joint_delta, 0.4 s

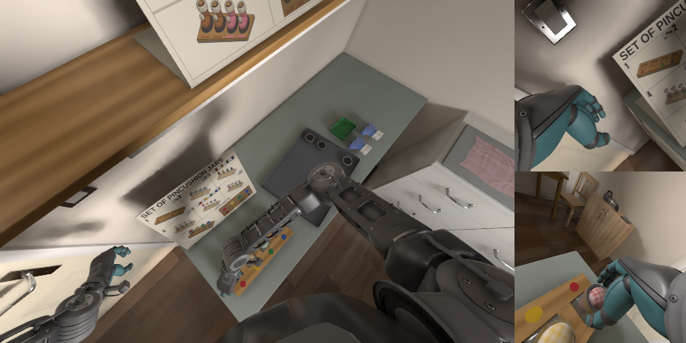R joints 50 8 -113 103 68 -46 -43, 112 118 91, 1 1 -100, -75 66 0, 64, tips 15 7 125, 24 86 126, 6 86 126, -10 40 65. L joints -23 117 -41 138 -12 -45 134, 296 428 209, 0 2 -100, -96 -28 -1, 29, tips 15 -25 124, 24 -69 125, 6 -69 126, -10 -40 66. Torso joints 614. Base. Head -19 69. Camera 213 -18 872, 34 -12 -93, -33 -94 0

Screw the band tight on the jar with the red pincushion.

R497494501487515497491501t500500500i500501500m500500500r500500501 L500500500500500500500501t500500500i500500501m500500500r500500500 B500500500 E500500
